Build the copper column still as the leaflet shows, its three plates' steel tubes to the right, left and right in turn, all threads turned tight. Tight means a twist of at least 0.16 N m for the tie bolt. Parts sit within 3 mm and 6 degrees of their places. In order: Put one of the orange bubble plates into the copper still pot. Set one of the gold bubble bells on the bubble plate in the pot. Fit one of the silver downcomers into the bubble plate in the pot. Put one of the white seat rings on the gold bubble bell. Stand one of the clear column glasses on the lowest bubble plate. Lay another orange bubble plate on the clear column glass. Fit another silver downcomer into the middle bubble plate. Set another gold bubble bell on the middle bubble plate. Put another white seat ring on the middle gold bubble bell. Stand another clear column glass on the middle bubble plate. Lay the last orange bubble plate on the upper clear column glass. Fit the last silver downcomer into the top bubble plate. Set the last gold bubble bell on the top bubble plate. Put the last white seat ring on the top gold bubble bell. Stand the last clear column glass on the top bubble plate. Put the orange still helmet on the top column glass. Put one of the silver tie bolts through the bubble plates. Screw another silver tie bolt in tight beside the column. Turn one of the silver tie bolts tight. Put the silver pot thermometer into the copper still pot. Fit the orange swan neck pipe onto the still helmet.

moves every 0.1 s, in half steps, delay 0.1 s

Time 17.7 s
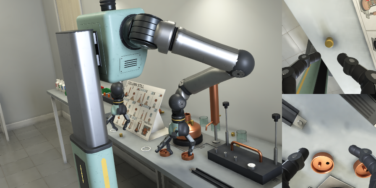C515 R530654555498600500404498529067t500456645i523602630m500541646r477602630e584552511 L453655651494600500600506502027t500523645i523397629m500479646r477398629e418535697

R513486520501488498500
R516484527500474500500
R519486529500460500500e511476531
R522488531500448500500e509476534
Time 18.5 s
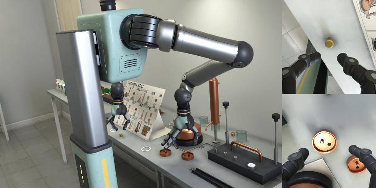C515 R539651567498600499403498475067t500456645i523602630m500541646r477602630e587545521 L453655651494600500600506502027t500523645i523397629m500479646r477398629e418535697

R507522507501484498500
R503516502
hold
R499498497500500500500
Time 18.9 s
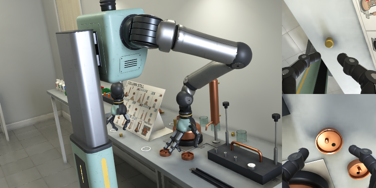C515 R540655569499600500407499464067t500456645i523602630m500541646r477602630e586546523 L453655651494600500600506502027t500523645i523397629m500479646r477398629e418535697

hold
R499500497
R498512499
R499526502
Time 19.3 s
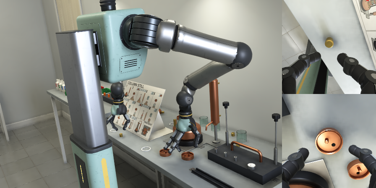C515 R540655569499600499407499464067t500456645i523602630m500541646r477602630e586546523 L453655651494600500600506502027t500523645i523397629m500479646r477398629e418535697

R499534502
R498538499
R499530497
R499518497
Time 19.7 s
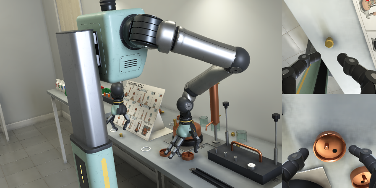C515 R540663570499600499407499464067t500456645i523602630m500541646r477602630e585551524 L453655651494600500600506502027t500523645i523397629m500479646r477398629e418535697

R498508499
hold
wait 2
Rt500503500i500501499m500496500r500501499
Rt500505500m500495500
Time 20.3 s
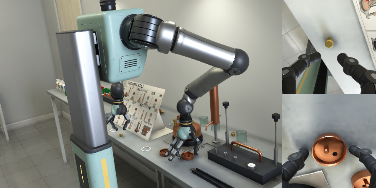C515 R540665570499600499407499464067t500456645i523602630m500541646r477602630e584552524 L453655651494600500600506502027t500523645i523397629m500479646r477398629e418535697

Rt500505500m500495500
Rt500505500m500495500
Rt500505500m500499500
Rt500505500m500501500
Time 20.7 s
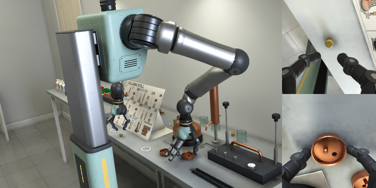C515 R540665570499600499407499464057t500462645i523601630m500536647r477601630e584552524 L453655651494600500600506502027t500523645i523397629m500479646r477398629e418535697

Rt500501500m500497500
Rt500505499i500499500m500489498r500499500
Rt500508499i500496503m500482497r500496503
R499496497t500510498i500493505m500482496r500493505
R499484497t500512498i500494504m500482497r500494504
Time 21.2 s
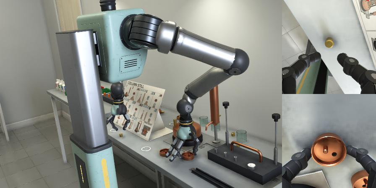C515 R540665570499600499407499464054t500463645i523596635m500534646r477596635e584552524 L453655651494600500600506502027t500523645i523397629m500479646r477398629e418535697

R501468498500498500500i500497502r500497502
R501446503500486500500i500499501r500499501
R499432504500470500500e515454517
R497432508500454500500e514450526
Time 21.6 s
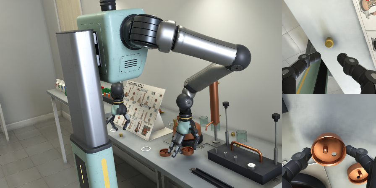C515 R540656570499600499410499457053t500463645i523588641m500534647r477588641e586549524 L453654651494600500600506502027t500523645i523397629m500479646r477398629e418535697

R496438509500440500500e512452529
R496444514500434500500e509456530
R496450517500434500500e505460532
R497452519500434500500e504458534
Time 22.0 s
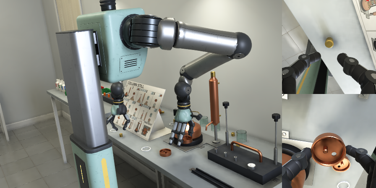C515 R539643573499600499437499422053t500463645i523589640m500534647r477589640e588538529 L453654651494600500600506502027t500523645i523397629m500479646r477398629e418535697

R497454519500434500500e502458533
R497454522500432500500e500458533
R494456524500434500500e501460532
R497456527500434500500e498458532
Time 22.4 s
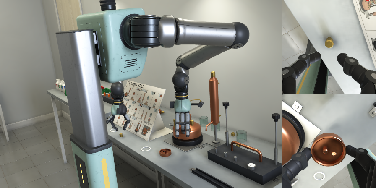C515 R539633578500600499484499401053t500463645i523589640m500534647r477589640e589529537 L453655651494600500600506502027t500523645i523397629m500479646r477398629e418535697

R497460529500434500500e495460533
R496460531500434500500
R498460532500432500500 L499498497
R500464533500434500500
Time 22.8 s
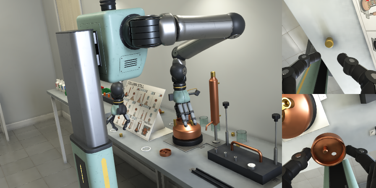C515 R538625585501600498534498406053t500463645i523589640m500534647r477589640e588520544 L453655651494600500600506502027t500523645i523397629m500479646r477398629e418535697

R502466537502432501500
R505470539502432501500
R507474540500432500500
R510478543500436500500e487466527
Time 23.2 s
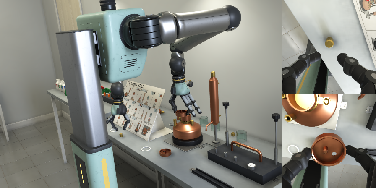C515 R539618594501600499576498435053t500463645i523589640m500534647r477589640e586513550 L453654651494600500600506502027t500523645i523397629m500479646r477398629e418535697

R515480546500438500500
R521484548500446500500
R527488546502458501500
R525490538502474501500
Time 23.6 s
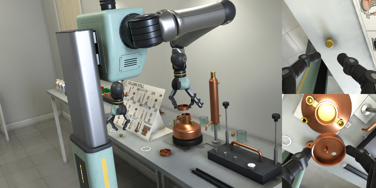C515 R543614605502600499596498473053t500463645i523589640m500534647r477589640e583507556 L452655651494600500600506502027t500523645i523397629m500479646r477398629e418535697

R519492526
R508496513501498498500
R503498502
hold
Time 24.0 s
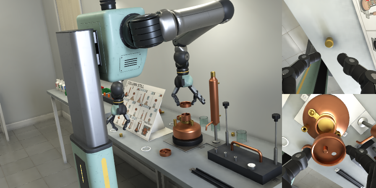C515 R546613610502600500598498481053t500463645i523589640m500534647r477589640e581506558 L453654651494600500600506502027t500523645i523397629m500479646r477398629e418535697

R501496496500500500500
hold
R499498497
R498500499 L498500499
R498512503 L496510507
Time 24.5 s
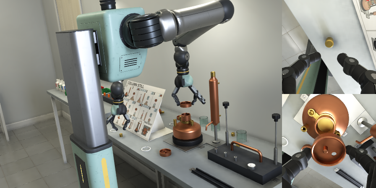C515 R547613610502600500598498481053t500463645i523589640m500534647r477589640e581506558 L453654651494600500600506502027t500523645i523397629m500479646r477398629e418535697

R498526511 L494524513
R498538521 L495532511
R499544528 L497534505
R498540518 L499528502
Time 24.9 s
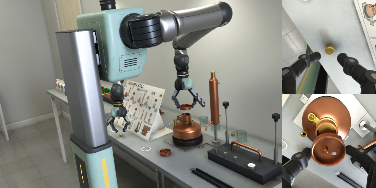C515 R546619613502600499598498481053t500463645i523589640m500534647r477589640e580510561 L452659653494600500600506502027t500523645i523397629m500479646r477398629e419536697

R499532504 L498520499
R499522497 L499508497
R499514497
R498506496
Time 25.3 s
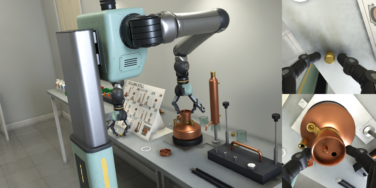C515 R547627616502600499598498481053t500463645i523589640m500534647r477589640e578515564 L452664653494600500600506501027t500523645i523397629m500479646r477398629e421539696

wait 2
R499498497
Rt500509499m500487498 Lt500499500m500501500
Rt500503500m500496500 Lt500495500m500504500
Rt500499500m500501500
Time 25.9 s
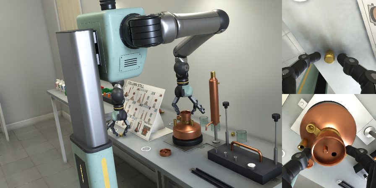C515 R546628616502600500598498481053t500463645i523589640m500534647r477589640e578516564 L452664653494600500600506502027t500523645i523397629m500479646r477398629e420539696

Lt500495500m500504500
R499496497t500499500 Lt500495500m500504500
R499484497t500499500m500501500 Lt500495500m500504500
R499470497t500497500m500503500 Lt500495500m500504500
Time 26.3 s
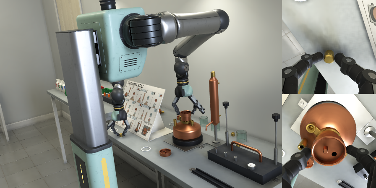C515 R546627616502600500598498481057t500461645i523589640m500536647r477589640e578516564 L452664653494600500600506502017t500518645i523397629m500483646r477398629e420539696

R498462496t500495500i500504497m500506500r500504497 Lt500498499i500501501m500504499
R495462489500502500500t500496500i500509493m500504500r500509493 Lt500495498i500504503m500510496r500504503
R485474471500504500500t500498500 Lt500491496i500506505m500516493r500506505
R474490452500508500500i500506495r500506495 Li500506505r500506505
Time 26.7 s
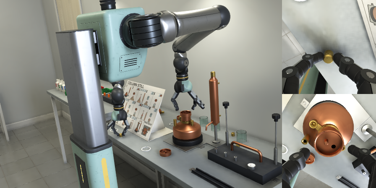C515 R546621615502600500598498480065t500458645i523591639m500540647r477591639e579511562 L452664653494600500600506502014t500516645i523398630m500484647r477398630e420539696

R463506428500524500500i500504497r500504497 L499484497t500489496i500506505m500516494r500506505
R456518407500540500500i500504497r500504497 L503470495i500506505m500515494r500506505
R460528397499554497500 L518460488i500507505r500507505
R466536392499564497500i500504496r500504496e517540466 L535452480500498500500t500490496i500507505r500507504
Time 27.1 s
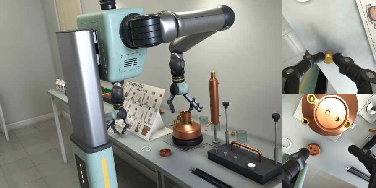C515 R538621601502600499593498463065t500457645i523596635m500541647r477596635e583513556 L452661653494600500600506502012t500515645i523405636m500486646r477406636e419537697

R476546386498570499500i500504496r500504496e520544455 L559442469500494500500r500507504
R492550392498570499500e521550442 L575436458500488500500i500504503r500507504
R510554394498570499500i500506495r500506495 L586430453499484502500i500502501r500507504
R526558398497568501500 L591426452501480503500i500501500r500507504e630500506
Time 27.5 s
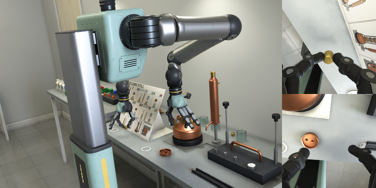C515 R533631577503600498564496423065t500457645i523597634m500541647r477597634e587523546 L464649647495600499600505506012t500515645i523412641m500486646r477414641e429537699

R549556410499564502500e521540370 L591422452502478501500i500499499e634486500
R570548429500558500500e511534356 L590422454500478500500e633462491
R591536452498542499500e502514372 L592420455499476502500e642430483
R605524475498522499500e499490413 L591422457501476503500e637416473
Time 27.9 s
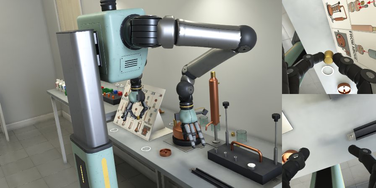C515 R544643558501600496520496402065t500457645i523602629m500541647r477602629e591533520 L484633638495600498598505521012t500515645i523416643m500486646r477421645e456534699

R598512497500508500500e500480452 L594430459502476501500e620418464
R580502509e502482475 L598438459500478500500e597432458
R556496513e502486494 L604452458498478499500e587438452
R534496510 L610468460498478499500e580450447
